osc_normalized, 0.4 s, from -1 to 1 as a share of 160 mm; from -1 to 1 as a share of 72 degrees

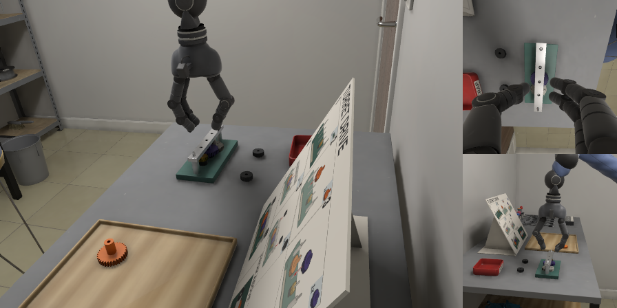R 734 12 928, 1 0 -100, -93 36 -1, 36, tips 0 -30 177, 15 28 178, -15 29 178. Base. Camera 796 -805 1282, -1 88 -48, 100 -4 -8

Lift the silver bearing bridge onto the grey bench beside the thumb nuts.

[0.002, -0.002, -0.215, 0.001, 0.000, 0.007, 0.53, 0.000, 0.000, 0.000, 0.000, 0.000, 0.000, 0.000, 0.000, 0.000, 0.000, 0.000, 0.000]
